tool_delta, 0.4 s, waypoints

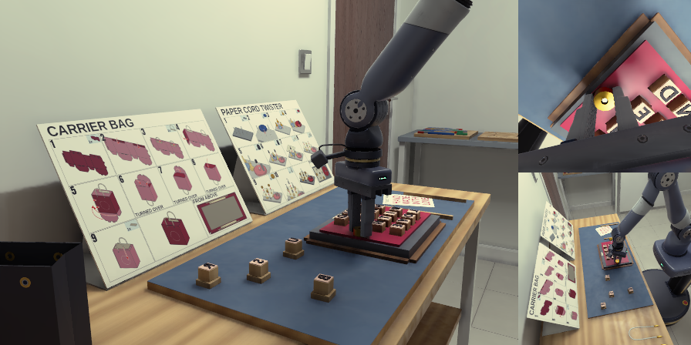R 189 280 822, 0 100 0, -44 0 90, 24. Base. Camera 337, 0 20 98, 100 1 0

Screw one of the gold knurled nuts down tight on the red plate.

R500500501500500565476 B500500500
